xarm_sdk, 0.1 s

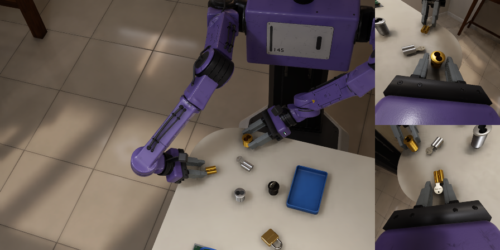R 515 -252 21, -36 67 -65, 92 35 -14, 29. L 386 -116 27, 44 -79 -43, -87 -48 -1, 42. Camera 1318 47 1509, -53 -21 -82, -21 97 -11
right.set_servo_cartesian([515.0, -252.3, 20.9, -167.9, -48.4, 101.9])
right.set_gripper_position(259)
left.set_servo_cartesian([386.3, -116.2, 27.3, -179.3, -64.8, -61.6])
left.set_gripper_position(381)

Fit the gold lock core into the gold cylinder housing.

right.set_servo_cartesian([515.2, -252.4, 18.8, -167.8, -48.5, 101.9])
right.set_gripper_position(260)
left.set_servo_cartesian([386.8, -116.3, 27.0, -179.3, -64.7, -61.6])
